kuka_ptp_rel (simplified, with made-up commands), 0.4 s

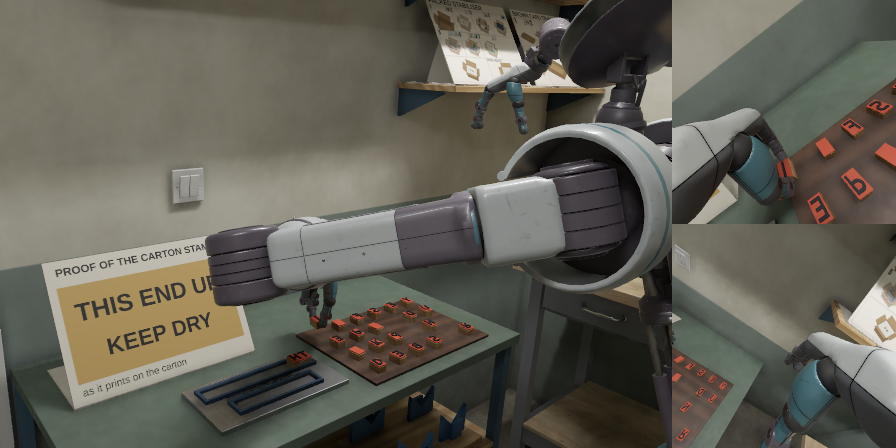R joints 21 116 18 121 100 -63 40, 562 -387 1368, 0 0 -100, 100 0 0, 119, tips 21 -14 152, 30 130 154, 6 130 155. L joints 89 44 -93 108 36 -64 71, 713 100 890, 1 1 -100, -99 12 -1, 15, tips 21 -32 153, 23 -81 155, 9 -54 86. Torso joints 513. Base. Camera -314 978 1500, 72 -65 -26, -66 -75 4

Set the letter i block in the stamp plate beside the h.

R: PTP_REL {A1 0.03, A2 -0.09, A3 -0.04, A4 -0.11, A5 0.01, A6 -0.02, A7 -0.14}
L: PTP_REL {A1 0.23, A2 13.13, A3 0.25, A4 8.98, A5 0.94, A6 1.97, A7 -1.11}
L: GRIP(0.5)
L: SET_middle({middle_x 0.1, middle_y -0.2, middle_z -4.8})
